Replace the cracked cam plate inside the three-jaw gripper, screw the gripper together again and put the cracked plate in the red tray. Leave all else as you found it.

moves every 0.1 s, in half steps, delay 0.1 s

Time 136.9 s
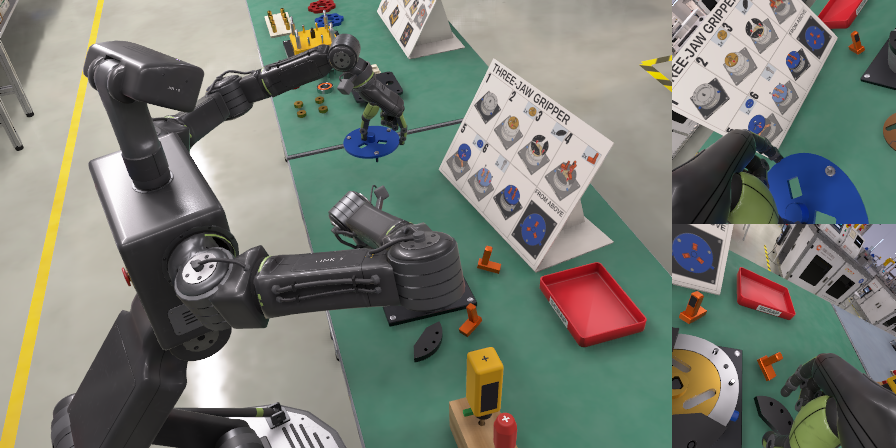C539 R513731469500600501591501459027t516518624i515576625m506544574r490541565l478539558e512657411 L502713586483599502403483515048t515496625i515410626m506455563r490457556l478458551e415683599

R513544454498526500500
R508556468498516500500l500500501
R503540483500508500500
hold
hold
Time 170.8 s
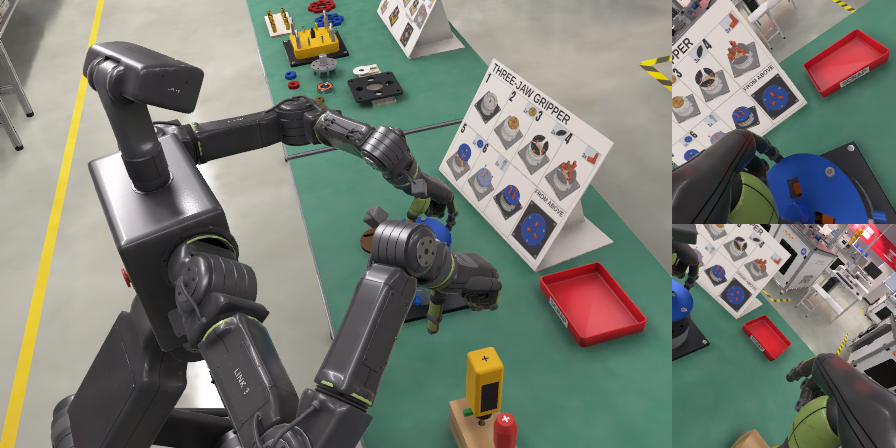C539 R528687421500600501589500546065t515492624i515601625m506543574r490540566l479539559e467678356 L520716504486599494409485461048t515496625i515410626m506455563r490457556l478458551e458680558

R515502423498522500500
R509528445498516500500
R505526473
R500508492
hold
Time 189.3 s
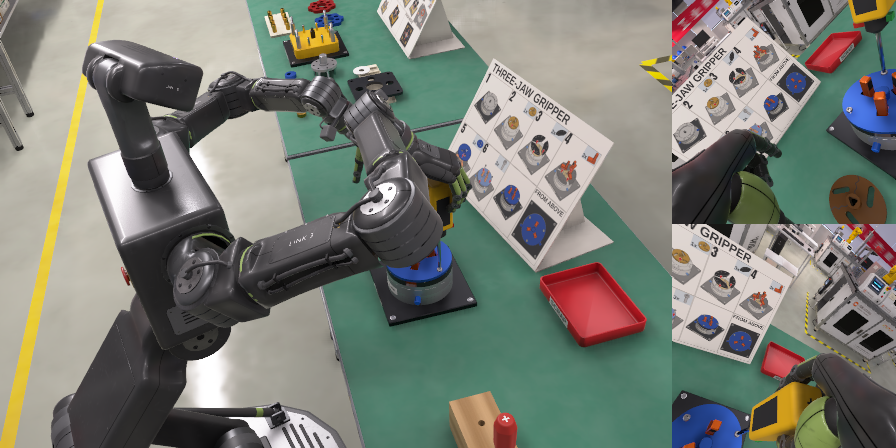C539 R523687492501600504600499503033t500523622i523568625m507574625r488564622l472567609e504634412 L499713549501600499400501506065t515507624i515399625m506456574r490460566l478460559e416682598

hold
hold
hold
R499512494498490502500
R499512494499476504500
R499510494499470504500t527541483m497481494
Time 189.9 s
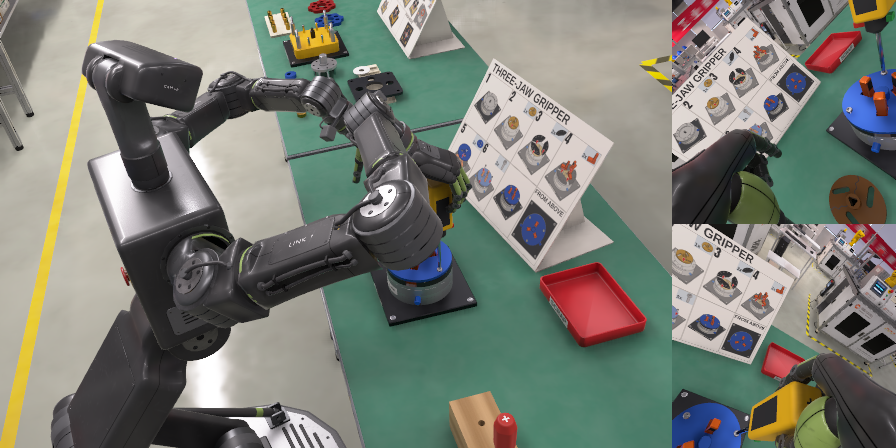C539 R523687491501600504599499511034t504522623i523568625m507573625r488564622l472567609e504636409 L499713549501600499400501506065t515507624i515399625m506456574r490460566l478460559e417682598

R499510496498468502500
R499508496498466502500
R498506498498466502500m500484495
R498506498500468502500
R498504498500468502500t515543482i498475491m500487495
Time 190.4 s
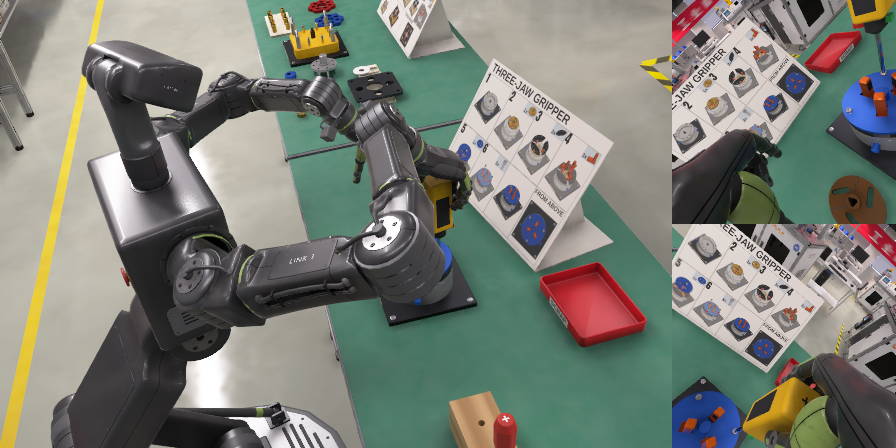C539 R524687491498600503590500543035t517520624i522571626m504570625r488564622l472567609e504641401 L499713548501600499400501506065t515507624i515399625m506456574r490460566l478460559e417682598

R496504499500466500500
R496502499500468500500t509542483m500488496
R496502499500480500500
Rt503540484
hold
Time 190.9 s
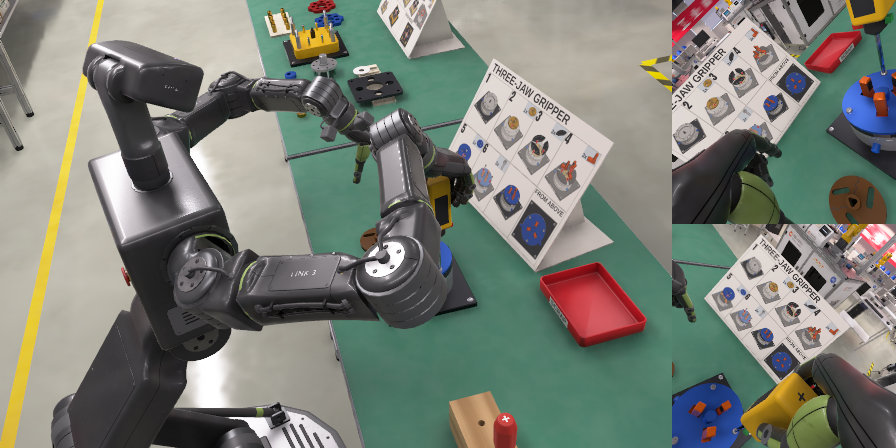C539 R524687491498600503576500565034t526522624i519572625m503568625r488564622l472567609e504644397 L499713548501600499400501506065t515507624i515399625m506456574r490460566l478460559e416682598

Rt500539485
R498502498500500502500
R498500498498490502500t498539485
R498498498498482502500
R498496498500486500500t497539485
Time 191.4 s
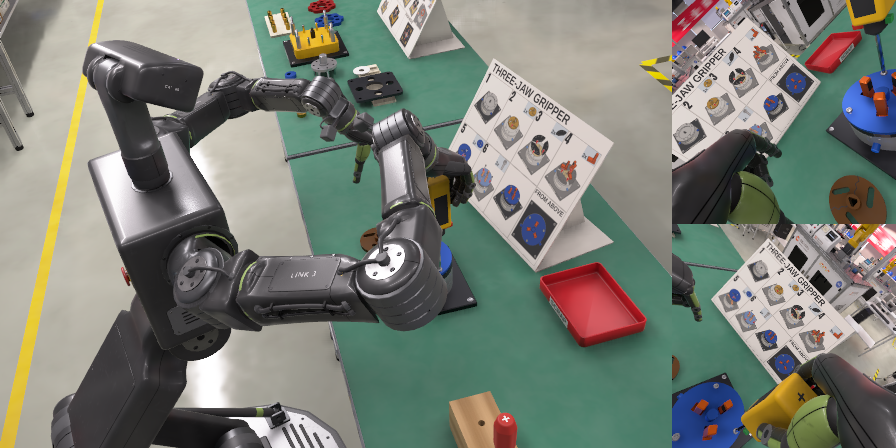C539 R523687491497600502573500569034t525522624i518573625m503568625r488564622l472567609e504645396 L499713548501600499400501506065t515507624i515399625m506456574r490460566l478460559e416682598

R498492498t496539485
R496488499
R496480501t496540484
R498470500e495484503
R494464499500504502500t497539484
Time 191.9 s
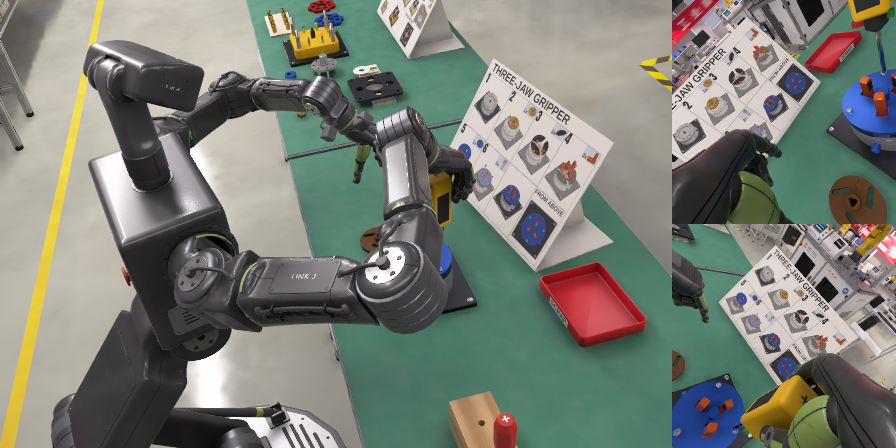C539 R523684491498600502570500572035t519522624i518573625m503570625r488564622l472567609e503644396 L499713548501600499400501506065t515507624i515399625m506456574r490460566l478460559e416682598

R476474493498516502500
R459486488498528500500
R450494488498534498500t500539485m502486495
R451494492498536498500
R455496499498536498500
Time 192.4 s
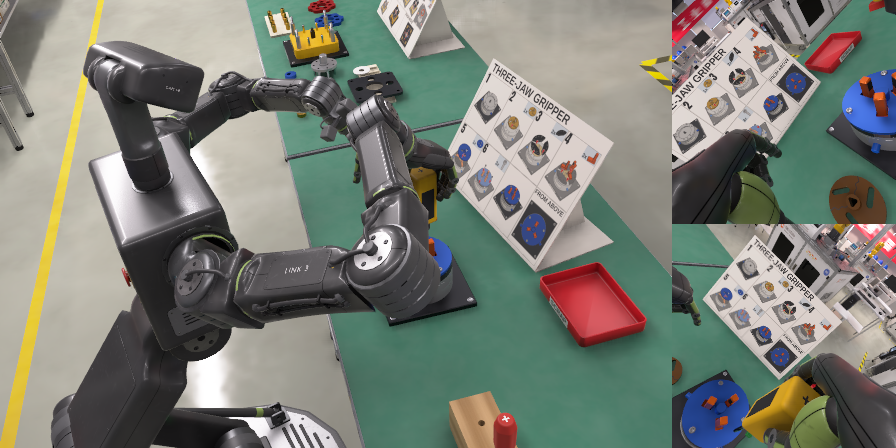C539 R514681488497600502585501553035t515521624i519572625m504571626r487565622l472567609e501637398 L499713548501600499400501506065t515507624i515399625m506456574r490460566l478460559e416682599

R458496505500536500500
R464498512500536500500e494458548
R466496515498536498500
R470498521498536498500
R472498524498536500500
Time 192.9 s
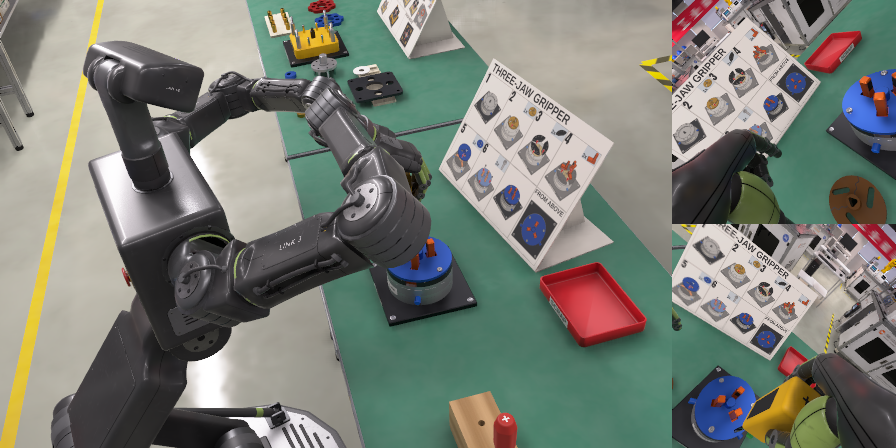C539 R505681492499600501598501521035t514521624i519572625m504571626r487565622l472567609e500627411 L499713548501600499400501506065t515507624i515399625m506456574r490460566l478460559e417682598

R475498530498536500500
R477498529498534500500
R486498519498520500500
R493496506500506500500
hold
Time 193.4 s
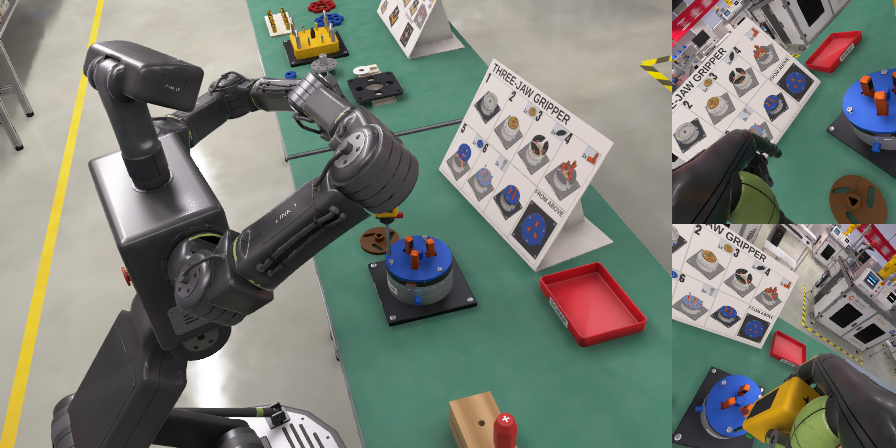C539 R500681498498600500600502499035t514521624i519572625m504572626r487565622l472567609e498622425 L499713549501600499400501506065t515507624i515399625m506456574r490460566l478460559e417682598

hold
hold
hold
R498498502502500498500
R499500506501500496500
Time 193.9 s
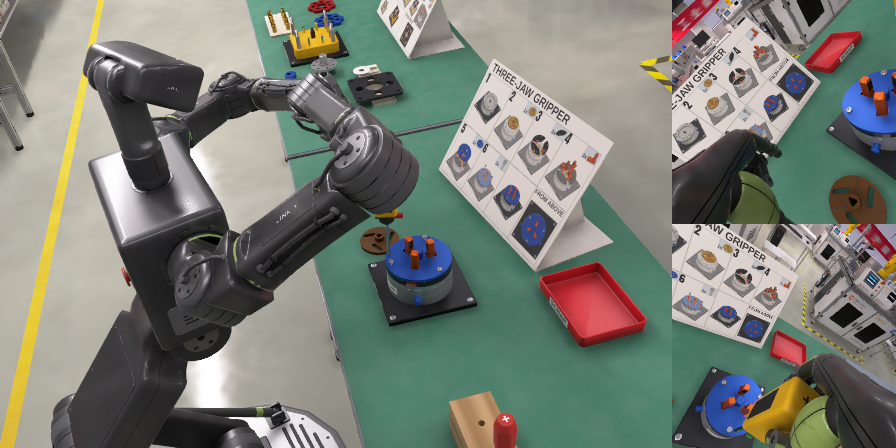C539 R501681498499600501600501499035t513521624i519572625m504572626r487565622l472567609e498622425 L499713549501600499400501506065t515507624i515399625m506456574r490460566l478460559e417682598

R499500504502500498500
R498498500
hold
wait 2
Rt504539485i501474492
R498502498
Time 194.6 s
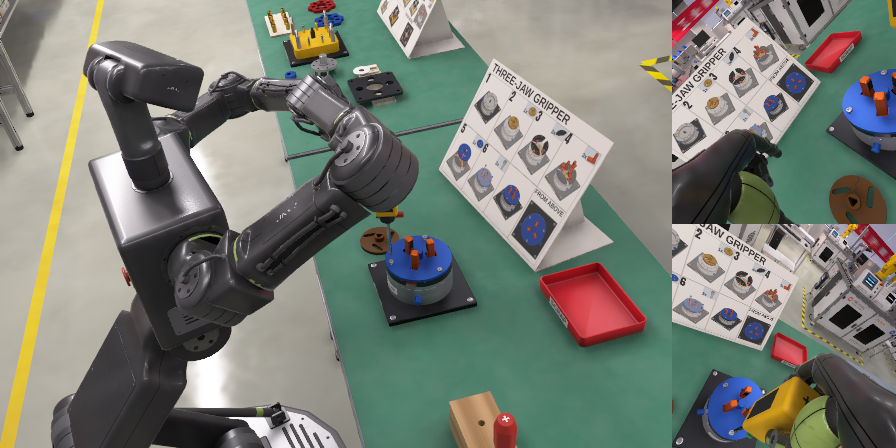C539 R500682499500600501600500499035t514521624i519572625m504572626r487565622l472567609e498622426 L499713549501600499400501506065t515507624i515399625m506456574r490460566l478460559e416682598

R497508496500500498500
R497514496
R498516498
R498518498
R498518498
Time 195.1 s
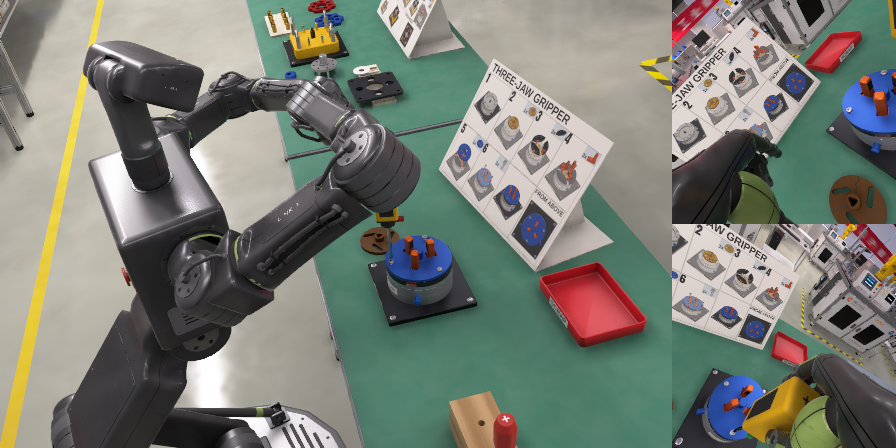C539 R500686499501600501600499499035t513521624i521572626m504572626r488564622l472567609e499623427 L499713549501600499400501506065t515507624i515399625m506456574r490460566l478460559e417682598

R497518496t506539485m500484494
R499516496
R499512496
Rt506540484i499475492m500486496
hold
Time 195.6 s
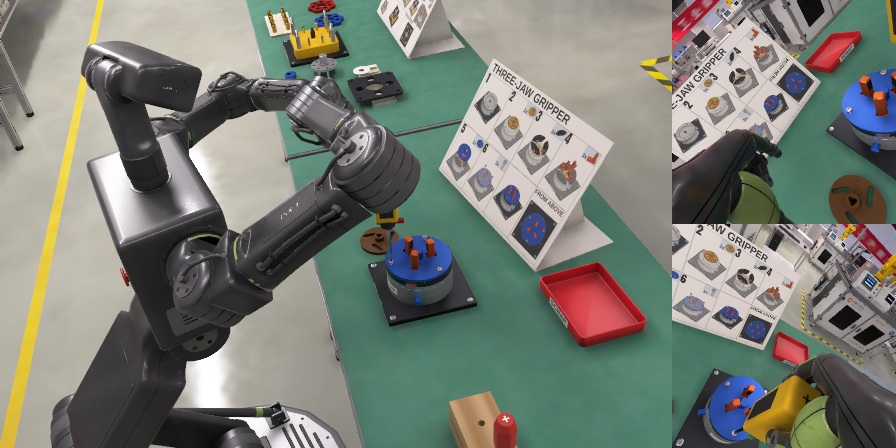C539 R500686499501600502600499499035t513521624i521572626m504572625r488564622l472567609e500624427 L499713549501600499400501506065t515507624i515399625m506456574r490460566l478460559e417682598

hold
hold
hold
hold
hold
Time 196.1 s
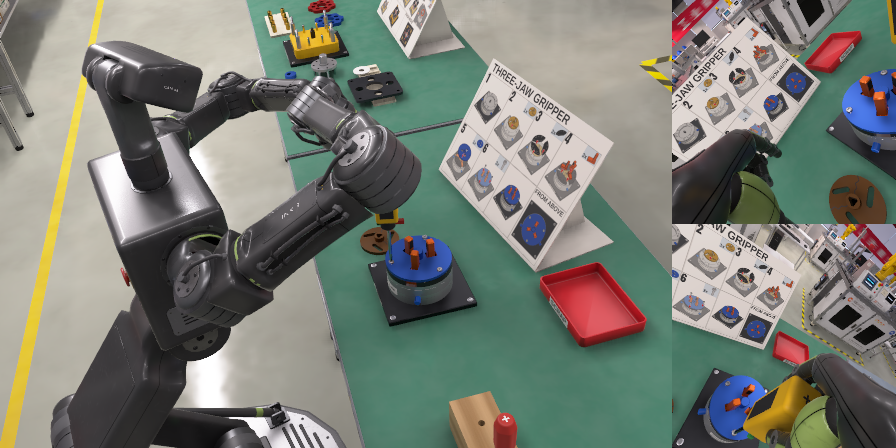C539 R500686499501600502600499499035t513522624i520572625m504572626r488564622l472567609e500624427 L499713549501600499400501506065t515507624i515399625m506456574r490460566l478460559e417682598

R497510496
hold
R499512496
hold
hold
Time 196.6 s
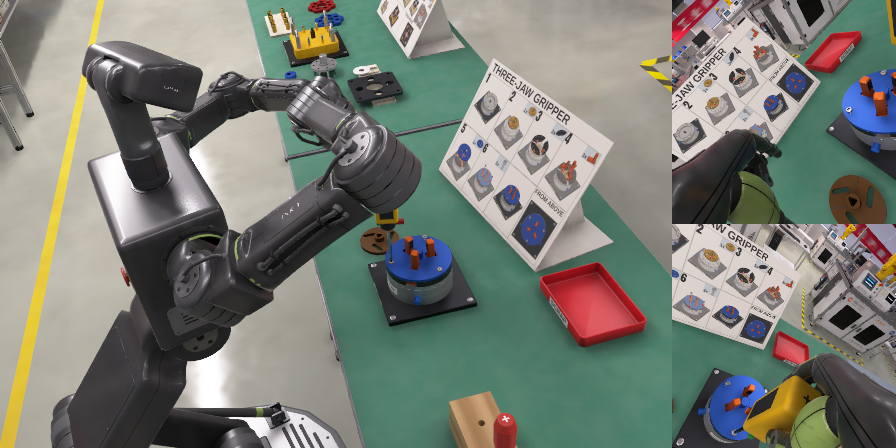C539 R500686499501600502600499499035t513522624i520572625m504572626r488564622l472567609e500624427 L499713549501600499400501506065t515507624i515399625m506456574r490460566l478460559e417682598

R497510496
hold
hold
R497510496
hold
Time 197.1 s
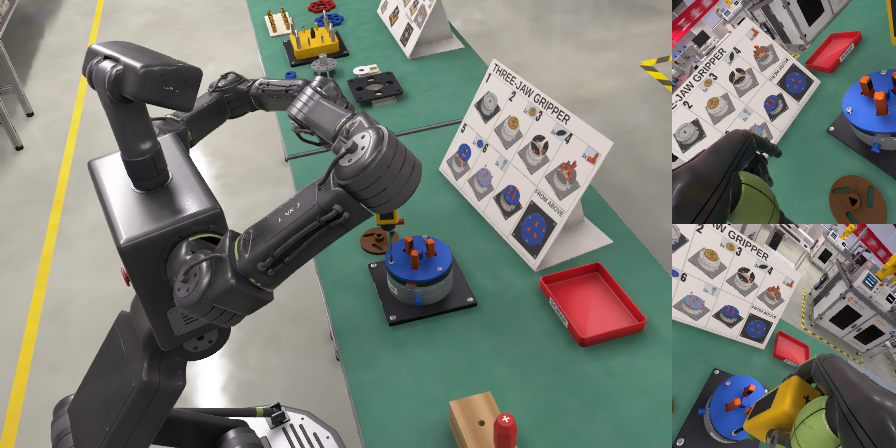C539 R500687499501600502600499499035t513522624i520572625m504572626r488564622l472567609e500624427 L499713549501600499400501506065t515507624i515399625m506456574r490460566l478460559e417682598

R497510495
Rt505540484
R499510496
hold
R499512496
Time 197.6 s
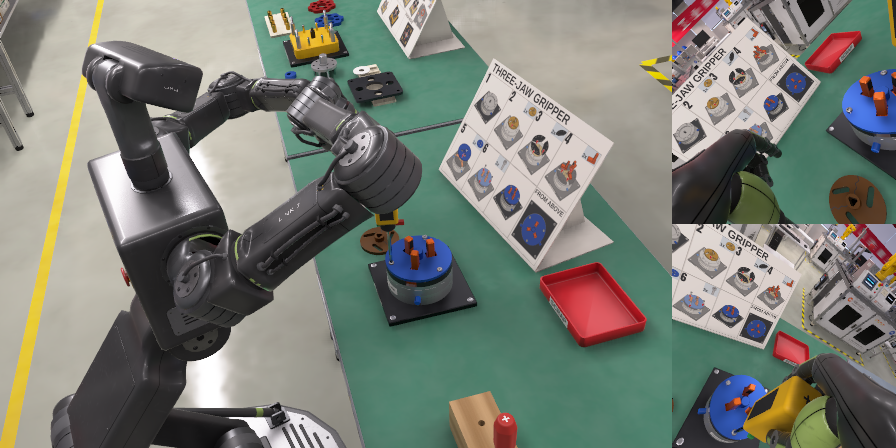C539 R500687499501600502600499499035t512522624i520572625m504572626r488564622l472567609e500624427 L499713549501600499400501506065t515507624i515399625m506456574r490460566l478460559e417682598

hold
R497510496
hold
R497512495t513539485m500482494
Rt518538486i499478493
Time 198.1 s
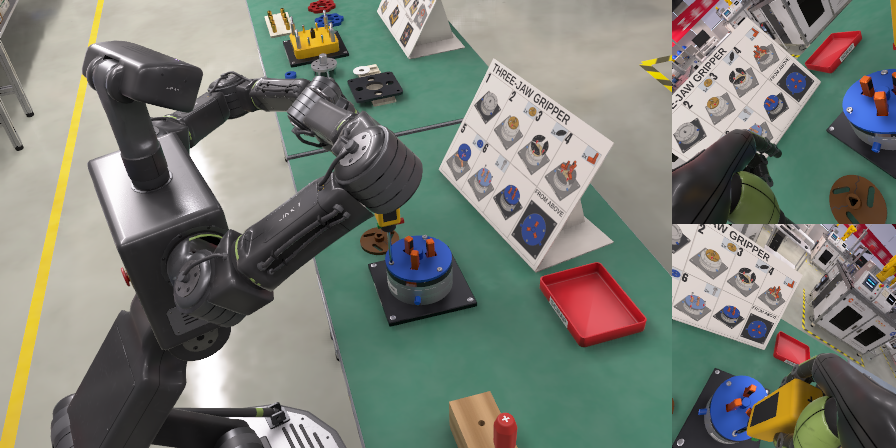C539 R500687499502600502600498500034t501523622i521569625m505575626r487565622l472567609e500624427 L499713549501600499400501506065t515507624i515399625m506456574r490460566l478460559e417682598

Rt523539486i499480494m499481494
Rt528539486i498483495r500498499
Rt529540485
Rt530540484i498482494
Rt531541484r500499500
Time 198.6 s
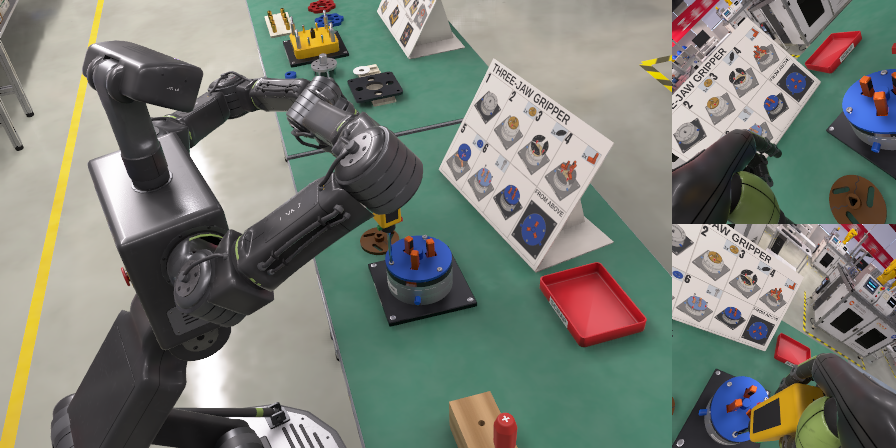C539 R500687499502600502600498501033t498523621i522567625m507575625r487564621l472567609e500624427 L499713549501600499400501506065t515507624i515399625m506456574r490460566l478460559e417682598

hold
hold
hold
R499510496499492504500
R499508496498478502500i497481494m497480494r500501500
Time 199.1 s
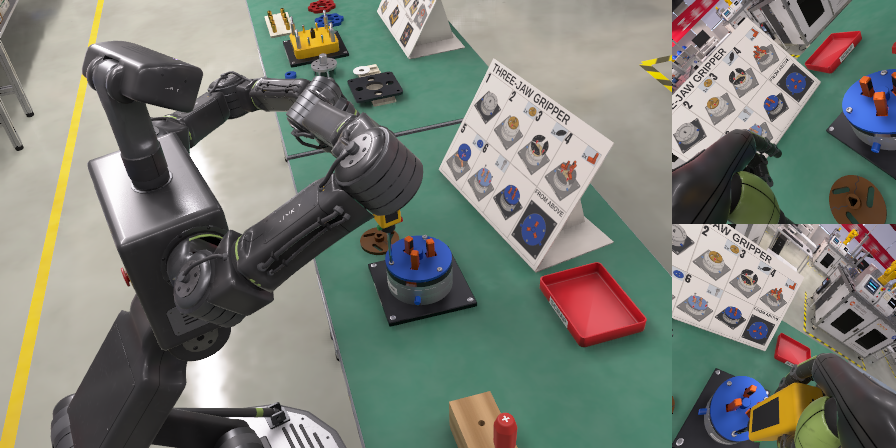C539 R500687499502600502600498503033t500523622i523567625m507574625r487564621l472567609e500625426 L499713549501600499400501506065t515507624i515399625m506456574r490460566l478460559e417682598

R499508496498470502500
R499508496498470502500
R500506498500470502500t525543482i498479493m499483494
R500506498500468502500
R498504498500468502500t521543482m500485495
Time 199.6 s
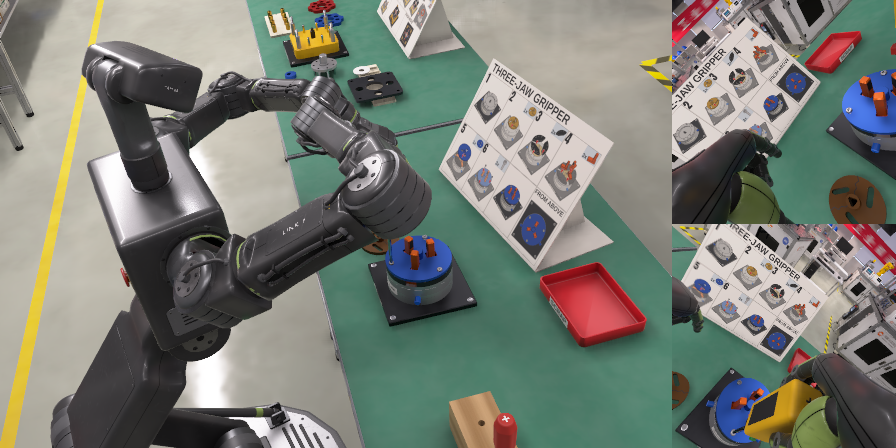C539 R500687499501600502594499533036t511521624i521571625m504573625r487565621l472567609e503630416 L499713548501600499400501506065t515507624i515399625m506456574r490460566l478460559e417682598

R498504498500468500500
R498502498500468500500
R496502499500466500500t511541482i500474492e502518471
R496500501500466500500
R496500499500470500500t504540484m500488496
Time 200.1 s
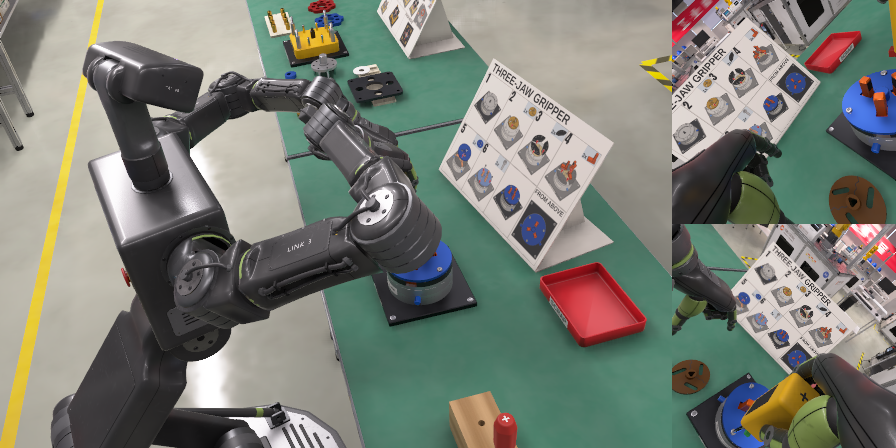C539 R500687498500600502578499562034t524522624i520573626m503570625r487565621l472567609e504635408 L499713548501600499400501506065t515507624i515399625m506456574r490460566l478460559e417682598

R498500498500482500500
Rt498539484m501491496
Rt496539485m501491497
Rt495539485
R498498498t494539484
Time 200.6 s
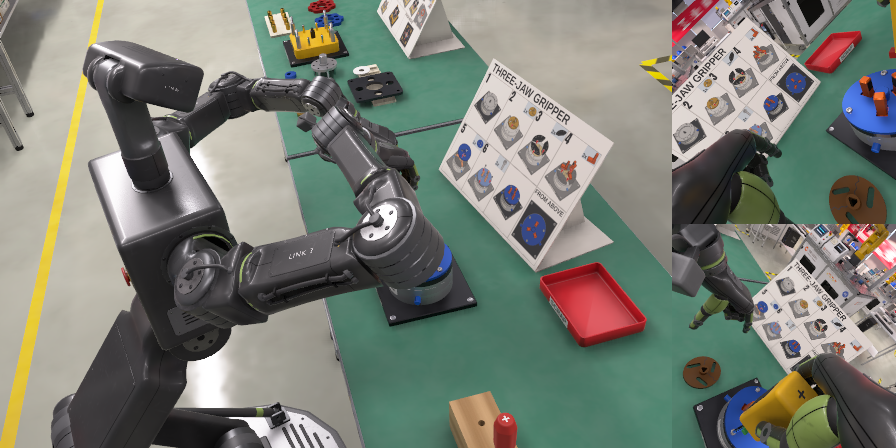C539 R500687499500600502571499571034t526523624i520573626m503569625r487565621l472567609e504636406 L499713548501600499400501506065t515507624i515399625m506456574r490460566l478460559e416682599

R498490498
R498478498500498502500t496539484m501489496
R498466500
R498462502500502500500t499538485m501486495
R502472518500516498500
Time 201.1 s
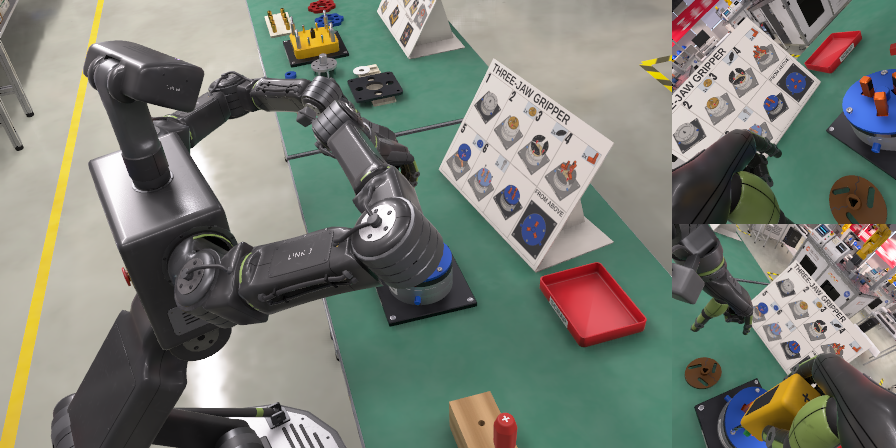C539 R500683499499600502571499571035t517523624i521573626m504572626r487565621l472567609e503635406 L499713548501600499400501506065t515507624i515399625m506456574r490460566l478460559e416682599

R507486535500530498500
R513494542498536500500t501539484e496466568
R514496540498536500500e491468567
R517494533500536498500 Le498492502
R522496528500536498500
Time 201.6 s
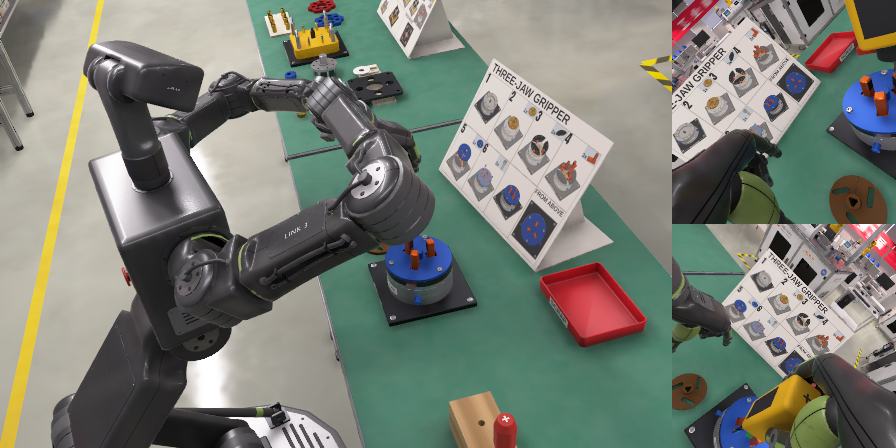C539 R504681508499600500587501549035t513523624i521573626m504573626r487565621l472567609e502627422 L499713549501600499400501506065t515507624i515399625m506456574r490460566l478460559e416682599

R525496521498536498500
R528498519498536500500
R534496515500536500500
R537498511500536498500t504538485m501483494
R538498504498536498500
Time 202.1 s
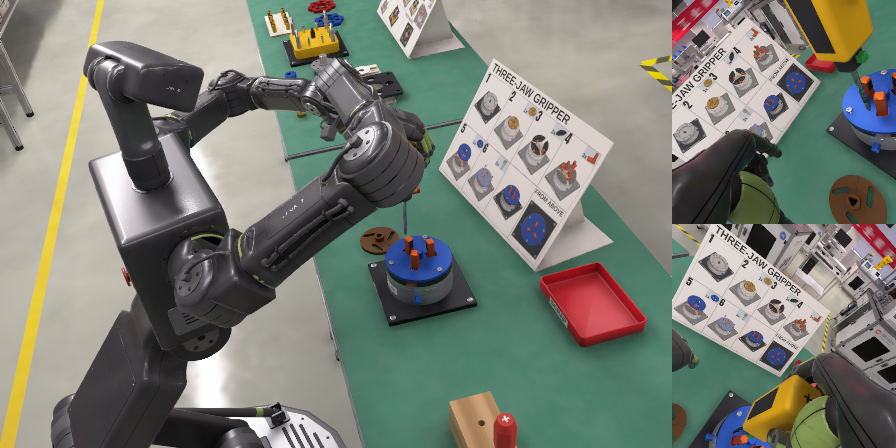C539 R512680514499600499599501516035t512523624i521573626m504574626r487565621l472567609e500625435 L499713549501600499400501506065t515507624i515399625m506456574r490460566l478460559e416681599

R537498501498534498500
R524498499500522500500
hold
hold
R497494496500500498500
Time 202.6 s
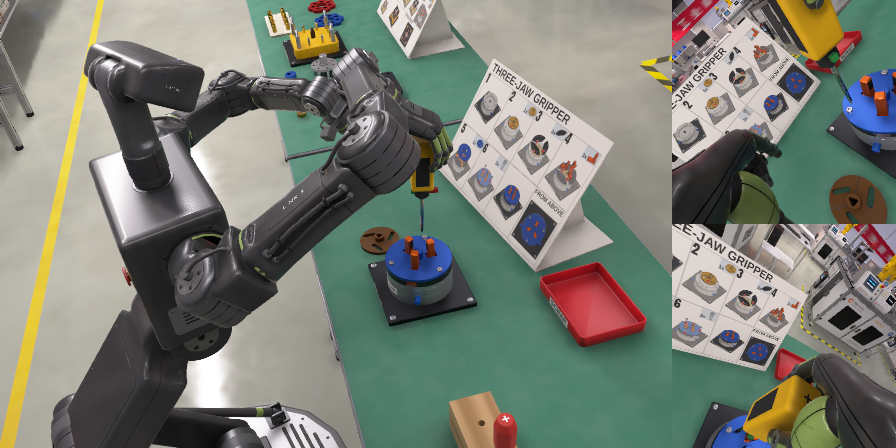C539 R518681515499600498600501496035t511523624i521573626m505574626r487565621l472567609e500625439 L499713549501600499400501506065t515507624i515399625m506456574r490460566l478460559e416681599

hold
hold
R498500498503500495500t506538485
R496502499507500493500
R496500499
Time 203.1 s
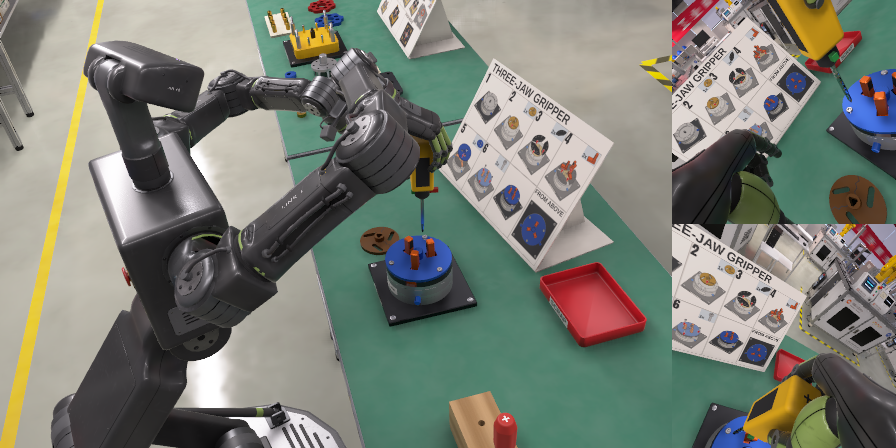C539 R518681515502600499600498496035t511523624i521573626m505574626r487565621l472567609e500625439 L499713549501600499400501506065t515507624i515399625m506456574r490460566l478460559e416681599

hold
hold
R498500498502500498500
R498506498
R498512498t507538485
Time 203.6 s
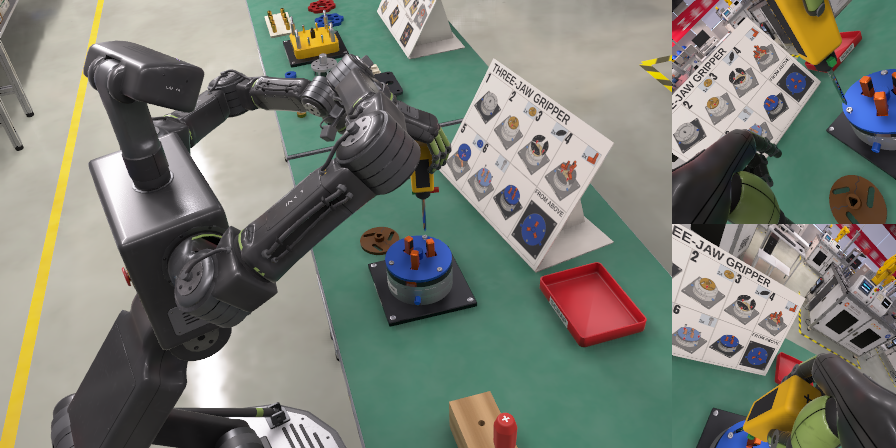C539 R518683515504600501600496496035t512523624i521573626m505574626r487565621l472567609e500625439 L499713549501600499400501506065t515507624i515399625m506456574r490460566l478460559e416681599

R498516498
R498516498
R498514498
R497516496
R499516496
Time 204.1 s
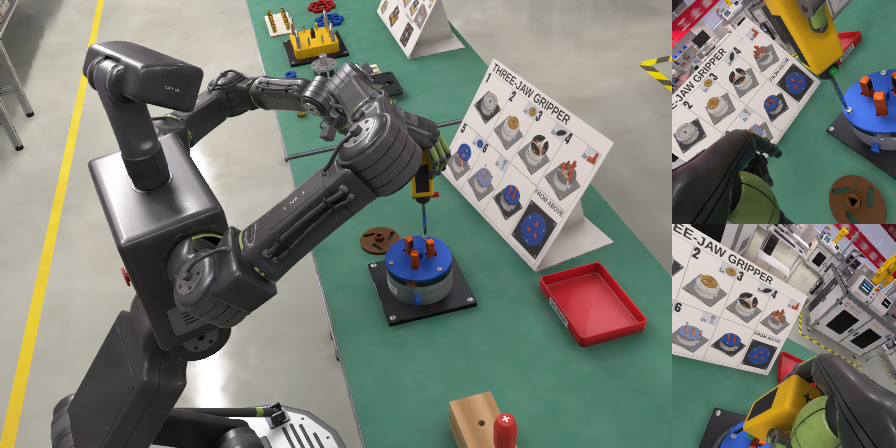C539 R518685515505600502600495496035t513522624i521572626m505573626r487565621l472567609e501627440 L499713548501600499400501506065t515507624i515399625m506456574r490460566l478460559e416681599

hold
hold
hold
hold
hold
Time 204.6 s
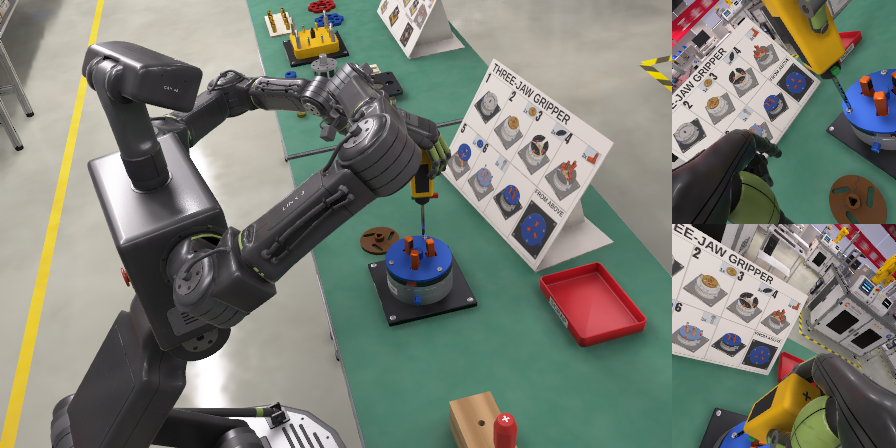C539 R518686516504600502600496496035t512522624i521572626m505573626r487565621l472567609e501627440 L499713549501600499400501506065t515507624i515399625m506456574r490460566l478460559e416681599

R499512494500500500500
hold
hold
R499512496
hold
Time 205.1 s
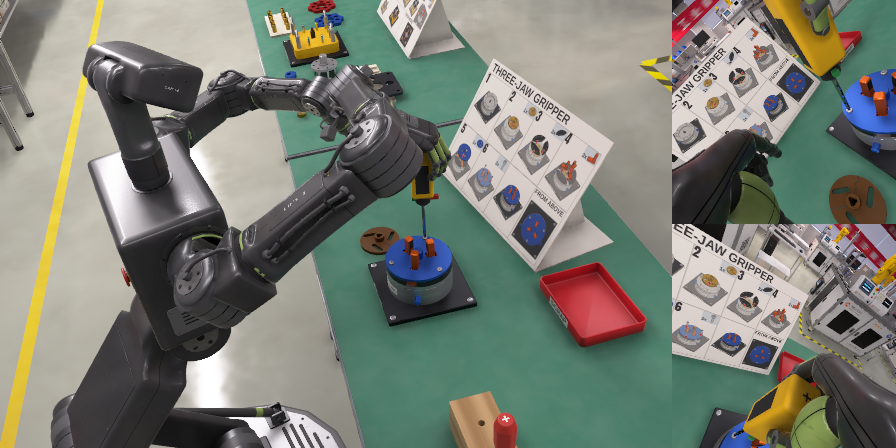C539 R518686515504600502600496496035t512522624i521572626m505573626r487565621l472567609e501627440 L499713549501600499400501506065t515507624i515399625m506456574r490460566l478460559e416681599

R499510496
R499512496
hold
hold
R497512496
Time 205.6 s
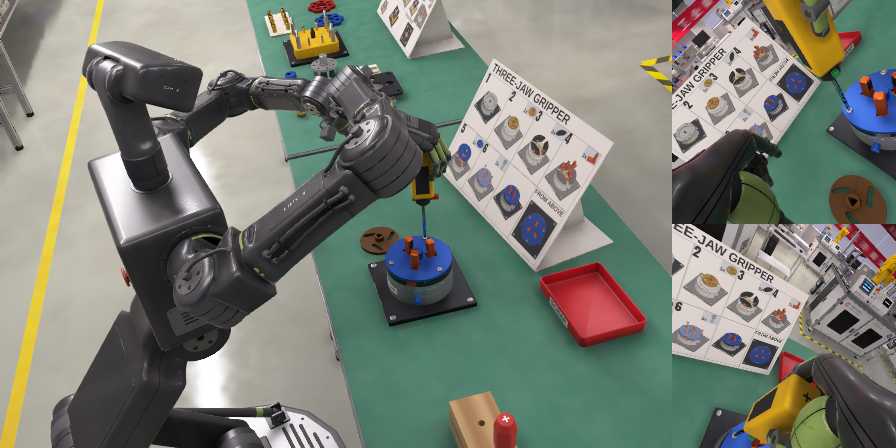C539 R518686515504600502600496496035t512522624i521572626m505573626r487565621l472567609e501627440 L499713549501600499400501506065t515507624i515399625m506456574r490460566l478460559e416681599

hold
R499512496
hold
R499512494
hold
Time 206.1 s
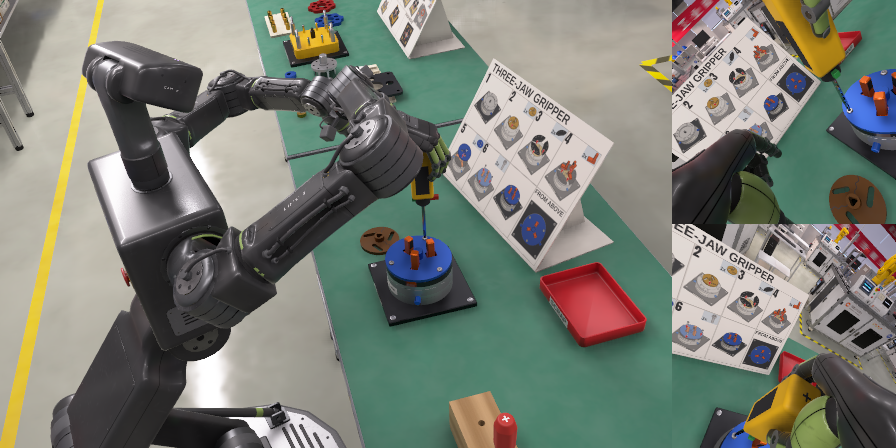C539 R518687515504600502600496496035t512522624i521572626m505573626r487565621l472567609e501627440 L499713549501600499400501506065t515507624i515399625m506456574r490460566l478460559e416681599

R499514496
R499512496
R499512496t507539485
hold
R499512496
